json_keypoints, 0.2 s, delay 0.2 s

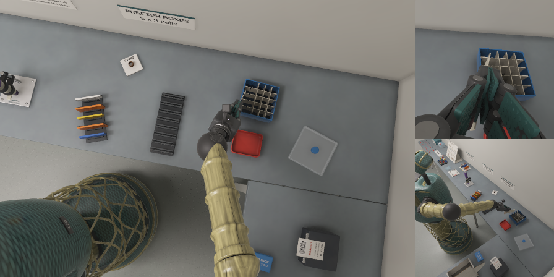R 843 9 940, 67 32 -67, 43 -90 0, 1. Camera 625 -121 1907, 8 10 -99, 82 -57 1
{"arm": {"points": [762.0, -29.8, 1020.2, 838.3, 18.1, 940.3, 847.3, -0.9, 940.2]}}

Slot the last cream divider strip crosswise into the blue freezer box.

{"arm": {"points": [825.2, -61.3, 1013.3, 888.0, 2.3, 932.6, 900.5, -13.4, 932.4]}}
